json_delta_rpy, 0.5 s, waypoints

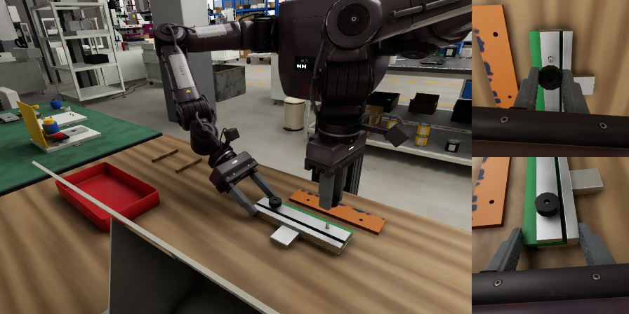R 469 51 870, 1 84 -55, 100 -1 0, 64. L 470 208 943, 0 0 -100, 99 -13 0, 26. Base. Camera 894 366 1240, -67 -60 -43, -65 76 -5

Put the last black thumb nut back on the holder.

{"right": {"position": {"x": -0.1, "y": -0.2, "z": 0.8}, "rotation": {"roll": 0.3, "pitch": -0.4, "yaw": 0.2}, "grip": 0.43}, "left": {"position": {"x": -0.3, "y": -0.4, "z": 0.0}, "rotation": {"roll": 0.1, "pitch": 0.1, "yaw": 59.9}, "grip": 0.11}, "base": {"forward": -0.2, "left": -0.2, "turn_left": 0.0}}
